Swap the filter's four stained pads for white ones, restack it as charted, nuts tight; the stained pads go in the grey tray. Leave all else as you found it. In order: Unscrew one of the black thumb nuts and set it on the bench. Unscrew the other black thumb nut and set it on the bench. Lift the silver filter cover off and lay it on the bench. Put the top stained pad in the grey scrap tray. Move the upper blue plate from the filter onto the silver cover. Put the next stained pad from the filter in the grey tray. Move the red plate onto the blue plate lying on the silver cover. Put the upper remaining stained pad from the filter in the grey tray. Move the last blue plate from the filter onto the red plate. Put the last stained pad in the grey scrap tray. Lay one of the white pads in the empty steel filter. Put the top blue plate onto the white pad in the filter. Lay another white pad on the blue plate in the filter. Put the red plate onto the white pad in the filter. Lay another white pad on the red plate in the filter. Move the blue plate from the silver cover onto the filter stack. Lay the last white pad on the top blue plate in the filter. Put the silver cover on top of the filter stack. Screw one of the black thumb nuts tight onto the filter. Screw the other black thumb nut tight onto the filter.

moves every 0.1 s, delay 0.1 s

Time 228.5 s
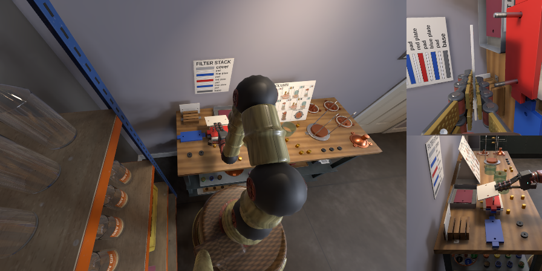C556 R526692393486523596501597477003e536571324

R521510481516502500500
R515514487511502500500e511545524
R508517493505501500500
R503514498
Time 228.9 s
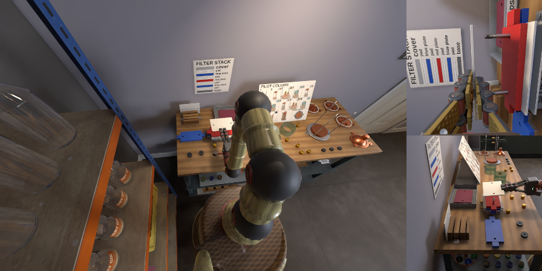C556 R533698387488507599500600493003e541589333

hold
hold
hold
hold
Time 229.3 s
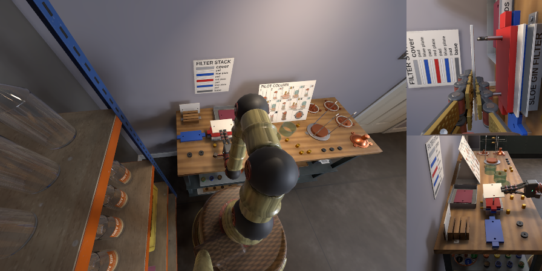C556 R533699387488507599501600493003e542591334

R500499500501500500500
R499500501
hold
hold
